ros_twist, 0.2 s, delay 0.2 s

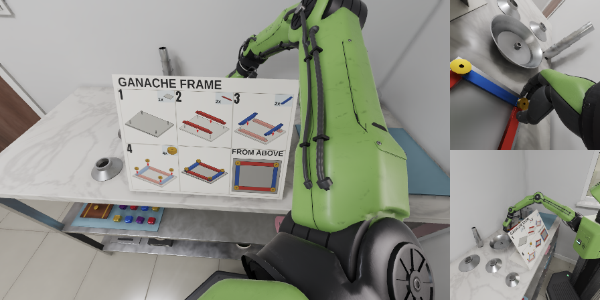R 595 -474 37, -2 -25 -97, 80 57 -17, 36, tips 14 21 124, 24 72 126, 7 72 125, -10 40 66. Base. Head -38 48. Camera 112 -49 448, 53 -41 -74, -62 -79 0

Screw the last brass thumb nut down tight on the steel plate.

twist: {linear: {x: 0.000, y: 0.000, z: 0.000}, angular: {x: 0.00, y: 0.00, z: 0.00}}
gripper: {position: 0.025}
thumb: {thumb_x: -0.001, thumb_y: 0.005, thumb_z: 0.000}
index: {index_x: 0.000, index_y: -0.008, index_z: 0.003}
middle: {middle_x: 0.000, middle_y: -0.011, middle_z: 0.000}
ring: {ring_x: 0.000, ring_y: 0.000, ring_z: 0.000}
cmd_vel: {linear: {x: 0.000, y: 0.000}, angular: {z: 0.00}}
head: {pan: 0.00, tilt: 0.00}
